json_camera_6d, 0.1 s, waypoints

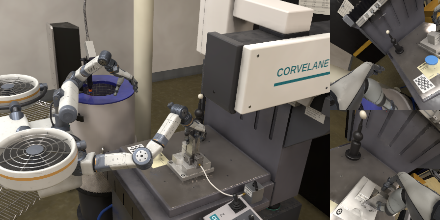R 136 146 1772, -5 87 50, 87 -21 45, 39, tips 19 19 125, 22 62 125, 6 83 126, -11 43 56, -22 41 51. L -205 -95 1942, -4 89 46, -87 19 -45, 96, tips 15 12 123, 21 -106 124, 4 -106 125, -13 -107 122, -28 -104 102. Camera 1118, 4 -89 -46
{"right": {"position": [0.136, 0.146, 1.772], "rotation": [-0.497, -0.452, 0.741, 0.866, -0.208, 0.454], "gripper": 0.039, "thumb": [0.019, 0.019, 0.125], "index": [0.022, 0.062, 0.125], "middle": [0.006, 0.083, 0.126], "ring": [-0.011, 0.043, 0.056], "little": [-0.022, 0.041, 0.051]}, "left": {"position": [-0.205, -0.095, 1.942], "rotation": [0.485, 0.418, -0.768, -0.873, 0.193, -0.447], "gripper": 0.096, "thumb": [0.015, 0.012, 0.123], "index": [0.021, -0.106, 0.124], "middle": [0.004, -0.106, 0.125], "ring": [-0.013, -0.107, 0.122], "little": [-0.028, -0.104, 0.102]}}

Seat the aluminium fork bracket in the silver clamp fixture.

{"right": {"position": [0.135, 0.149, 1.774], "rotation": [-0.496, -0.452, 0.741, 0.866, -0.205, 0.455], "gripper": 0.079, "thumb": [0.031, -0.010, 0.123], "index": [0.020, 0.078, 0.127], "middle": [0.008, 0.100, 0.126], "ring": [-0.011, 0.043, 0.055], "little": [-0.021, 0.041, 0.052]}, "left": {"position": [-0.205, -0.095, 1.941], "rotation": [0.486, 0.417, -0.768, -0.873, 0.193, -0.447], "gripper": 0.096, "thumb": [0.015, 0.012, 0.123], "index": [0.021, -0.106, 0.124], "middle": [0.004, -0.106, 0.125], "ring": [-0.013, -0.107, 0.122], "little": [-0.028, -0.104, 0.102]}}
